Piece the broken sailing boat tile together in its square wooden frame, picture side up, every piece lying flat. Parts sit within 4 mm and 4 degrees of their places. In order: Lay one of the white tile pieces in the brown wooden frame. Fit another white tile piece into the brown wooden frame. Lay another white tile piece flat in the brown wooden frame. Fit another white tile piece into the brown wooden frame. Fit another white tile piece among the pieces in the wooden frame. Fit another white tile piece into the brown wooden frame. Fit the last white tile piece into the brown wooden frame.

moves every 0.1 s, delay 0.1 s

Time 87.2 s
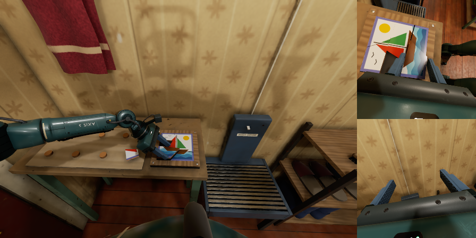C540 R614507304521507597597491479110e628572233 L488619339563577495493500400054e394558298 E506540

hold
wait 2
L499502500
L499505500
L499508501
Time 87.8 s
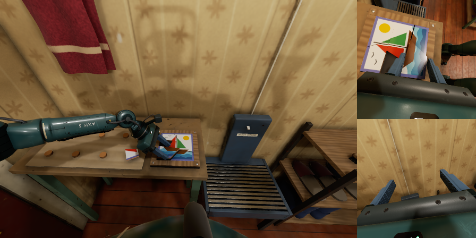C540 R614507304521507597597491479110e628572233 L488619339563577495493500400054e394558298 E506540

L500509500
L500506499
L500502498
hold
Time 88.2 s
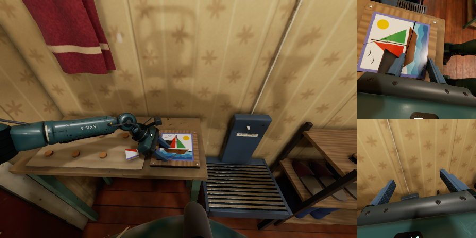C540 R614507304521507597597491479110e628572233 L487622339563577495493500400054e395559298 E506540

hold
L500500500500500500510
L500500500500500500503
hold
